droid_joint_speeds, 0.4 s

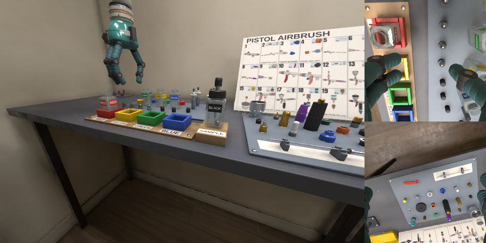R joints 147 71 -74 120 129 -98 -5, 352 -119 260, 0 0 -100, 0 100 0, 126, tips 0 -75 146, 12 74 147, -12 74 147. L joints 134 112 -99 115 -75 89 37, 415 424 114, -1 0 -100, 99 14 -1, 58, tips 0 38 146, 12 -37 147, -12 -37 147. Torso joints 358. Base. Head 34 20. Camera 169 53 120, 77 53 -35, 56 -83 0

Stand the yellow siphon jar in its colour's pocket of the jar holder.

[-0.01, 0.00, 0.00, 0.01, 0.00, 0.01, 0.00, 0.00, 0.000, 0.000, 0.000, 0.000, 0.000, 0.000, 0.000, 0.000, 0.000, 0.08, -0.71, -0.28, -0.77, 0.12, -0.21, -0.37, 0.54, 0.000, 0.000, 0.000, 0.000, 0.000, 0.000, 0.000, 0.000, 0.000, 0.003, 0.000, 0.000, 0.000, 0.00, 0.00]
